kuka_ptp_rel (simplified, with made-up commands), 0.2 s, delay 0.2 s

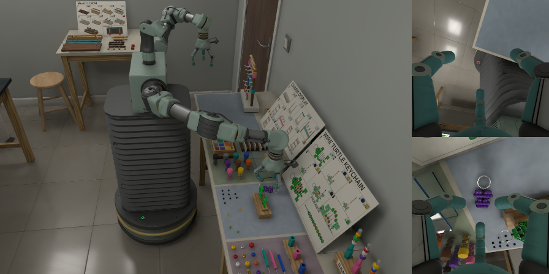R joints 104 56 -123 61 -99 91 -71, 536 -537 847, 0 0 -100, -72 -70 0, 52, tips 0 -34 135, 29 17 135, -30 17 135. L joints 148 64 -125 128 157 -112 -127, 328 317 1036, 0 0 -100, 76 -65 0, 99, tips 0 62 147, 47 -27 147, -49 -29 147. Torso joints 278. Base. Camera 103 -1515 1867, 11 79 -61, 99 -12 3

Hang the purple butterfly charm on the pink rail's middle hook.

R: PTP_REL {A1 -0.12, A2 -0.05, A3 0.07, A4 -0.26, A5 0.05, A6 0.03, A7 0.26}
R: GRIP(50.7)
L: GRIP(67.1)
L: SET_thumb({thumb_x 0.0, thumb_y -5.3, thumb_z 0.4})
L: SET_index({index_x -6.8, index_y 3.8, index_z -9.0})
L: SET_middle({middle_x 6.5, middle_y 3.7, middle_z -6.1})
